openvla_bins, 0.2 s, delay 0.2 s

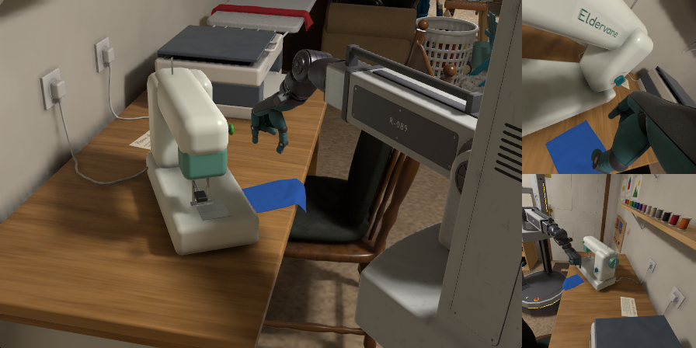R 14 -72 1411, -1 89 46, -74 -31 60, 36, tips 15 10 122, 15 85 123, 6 36 87, -8 31 78, -18 32 70. Camera 738, 3 -88 -47

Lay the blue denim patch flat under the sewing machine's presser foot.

128 137 133 129 104 113 98 128 128 128 128 128 128 128 128 128 128 128 128 128 128 128
